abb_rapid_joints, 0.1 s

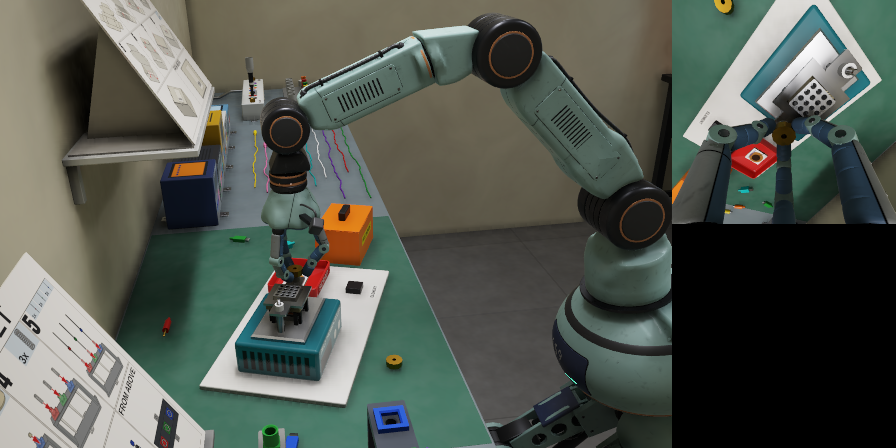R joints -2 23 77 -1 68 8, 543 16 940, 0 0 -100, 99 -11 0, 21, tips 0 -19 146, 17 9 146, -15 9 146. Torso joints 151. Base. Camera 558 987 1469, -8 -90 -42, -99 11 -4
MoveAbsJ [-1.9,23.4,76.8,-0.6,68.3,8.2], vmax, fine, tool0;
g_MoveTo 21.2;
Set_thumb [0.0,-19.0,145.8];
Set_index [16.6,9.1,146.0];
Set_middle [-15.5,8.9,146.1];
Set_torso [151.4];
Set_base [0.0,0.0,0.0];

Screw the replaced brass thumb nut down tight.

MoveAbsJ [-2.1,23.1,77.1,-0.9,67.9,34.9], vmax, fine, tool0;
g_MoveTo 6.3;
Set_thumb [0.0,-10.5,142.0];
Set_index [3.2,3.3,139.2];
Set_middle [-3.3,1.2,139.2];
Set_base [0.1,0.0,0.0];
